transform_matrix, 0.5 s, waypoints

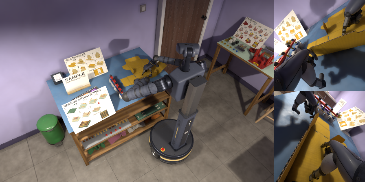R 590 -2 832, 1 1 -100, 25 97 1, 72, tips 15 -13 123, 15 105 124, 6 44 74, -10 40 66, -21 39 60. L 471 186 836, 10 -2 -99, -95 -30 -9, 32, tips 16 -14 108, 16 -80 109, 6 -43 74, -10 -40 66, -22 -39 59. Base. Camera -803 984 2397, 58 -35 -74, -52 -85 0
right matrix: -0.967 0.253 0.006 0.590 0.253 0.967 0.007 -0.002 -0.004 0.008 -1.000 0.832; gripper: 0.072; thumb: 0.015 -0.013 0.123; index: 0.015 0.105 0.124; middle: 0.006 0.044 0.074; ring: -0.010 0.040 0.066; little: -0.021 0.039 0.060
left matrix: 0.297 -0.949 0.104 0.471 -0.953 -0.301 -0.024 0.186 0.054 -0.092 -0.994 0.836; gripper: 0.032; thumb: 0.016 -0.014 0.108; index: 0.016 -0.080 0.109; middle: 0.006 -0.043 0.074; ring: -0.010 -0.040 0.066; little: -0.022 -0.039 0.059
base: 0.000 0.000 0.000

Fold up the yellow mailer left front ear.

right matrix: -0.969 0.248 -0.003 0.589 0.248 0.969 0.004 -0.004 0.004 0.003 -1.000 0.814; gripper: 0.057; thumb: 0.016 0.007 0.127; index: 0.017 0.091 0.127; middle: 0.006 0.043 0.074
left matrix: -0.031 -0.998 0.062 0.507 -0.982 0.019 -0.186 0.185 0.184 -0.066 -0.981 0.842; ring: -0.010 -0.040 0.067; little: -0.021 -0.039 0.059
